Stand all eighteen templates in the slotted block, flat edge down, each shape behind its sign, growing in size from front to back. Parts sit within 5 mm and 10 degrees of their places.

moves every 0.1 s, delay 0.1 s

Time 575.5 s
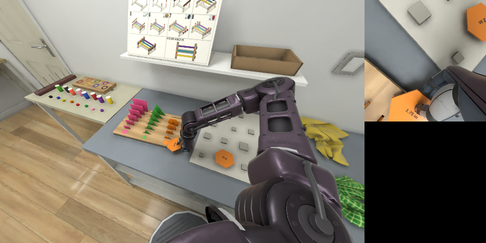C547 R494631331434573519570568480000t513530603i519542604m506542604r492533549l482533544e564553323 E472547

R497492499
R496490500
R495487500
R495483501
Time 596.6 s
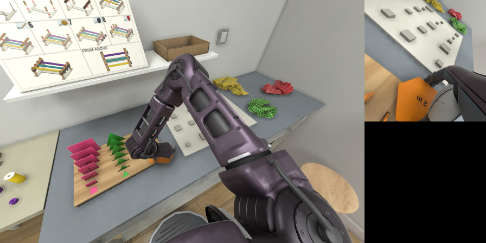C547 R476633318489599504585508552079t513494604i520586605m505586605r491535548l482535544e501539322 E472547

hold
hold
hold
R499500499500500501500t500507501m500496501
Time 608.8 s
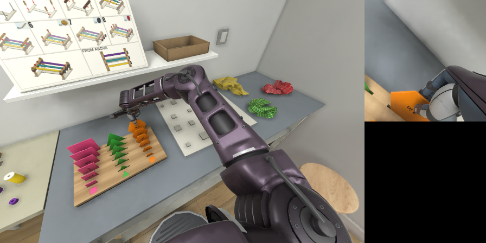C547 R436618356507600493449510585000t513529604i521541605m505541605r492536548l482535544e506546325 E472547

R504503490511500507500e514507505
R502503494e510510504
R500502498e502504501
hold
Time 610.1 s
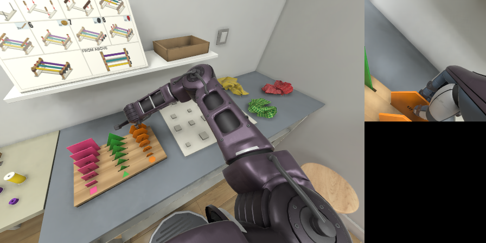C547 R437620354498600507449493586005t513526605i521542606m505544605r492536548l482535544e511547327 E472547

Rt500501500r500499502
Rt500504500i499503499r500498504l501499504
Rl501499503
R500498498r500499503
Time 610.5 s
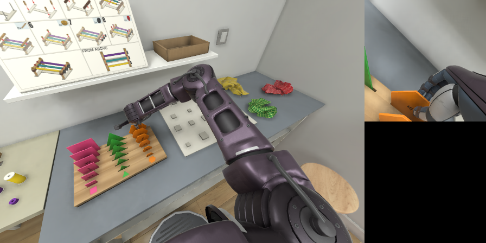C547 R437620354498600507449493586014t512525605i520552606m505552605r492534552l482533548e511547327 E472547

R500497498
R500496499r500500502l500500501
R499495499
R499494499
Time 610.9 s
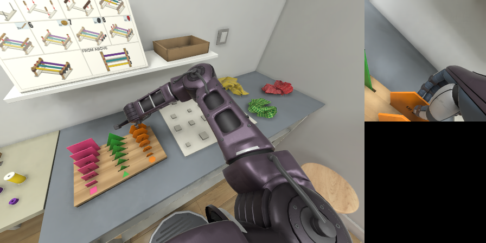C547 R438619354498600507449493586012t512527605i520552605m505552605r492534554l482533549e511546327 E472547

R499493498
R500493498
R501491497t500493500i500507500m500507500
R502488494
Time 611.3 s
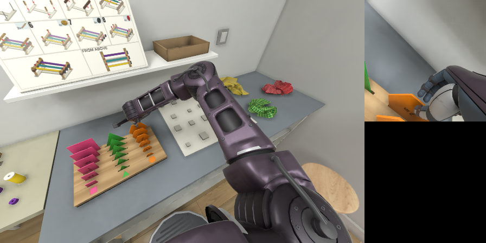C547 R438617353498600507449493586013t512527605i520552605m505552605r492534555l482533550e512545327 E472547

R506485487
R511482478
R516480468
R521481458
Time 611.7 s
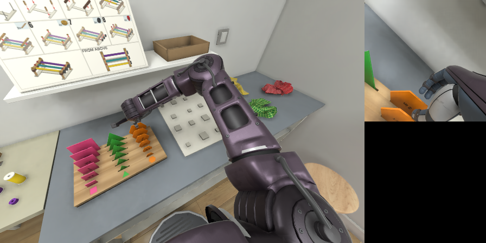C547 R441611348498600507449493586026t512520605i520559605m505559605r492534555l482533550e515540327 E472547

R523483454500500500500
R523486455
R519488462
R514492471
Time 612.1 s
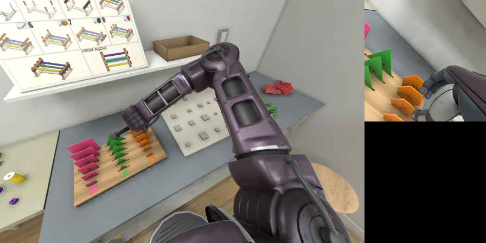C547 R450604331497600508449492586026t512520605i520559605m505559605r492534555l482533550e521534327 E472547

R508495482
R503498491
hold
hold
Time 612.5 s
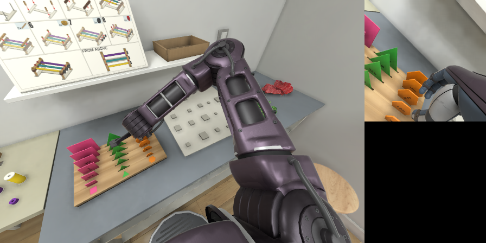C547 R453603325497600507449492586026t512520605i520559605m505559605r492534555l482533550e523532326 E472547

hold
hold
hold
hold
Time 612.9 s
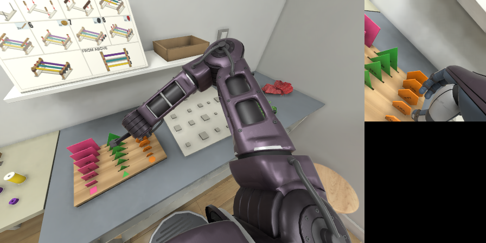C547 R453603325497600507449492586026t512520605i520559605m505559605r492534555l482533550e523532326 E472547

hold
hold
hold
hold
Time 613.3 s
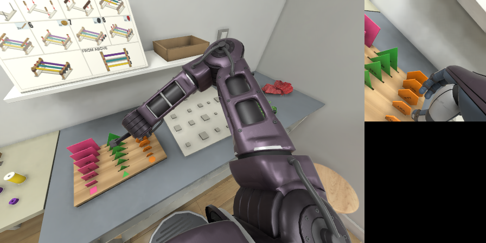C547 R453603325497600507449493586026t512520605i520559605m505559605r492534555l482533550e523532326 E472547

hold
hold
hold
hold
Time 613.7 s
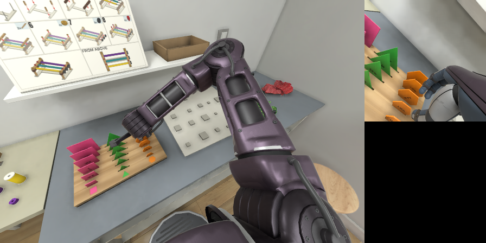C547 R453603325497600507449493586026t512520605i520559605m505559605r492534555l482533550e523532326 E472547

hold
hold
hold
hold
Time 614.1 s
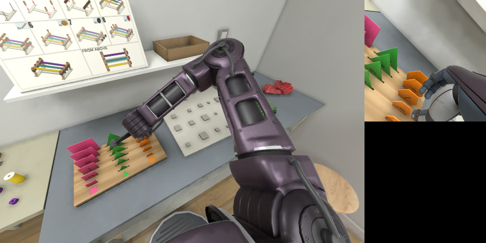C547 R453603325497600507449493586026t512520605i520559605m505559605r492534555l482533550e523532326 E472547

done
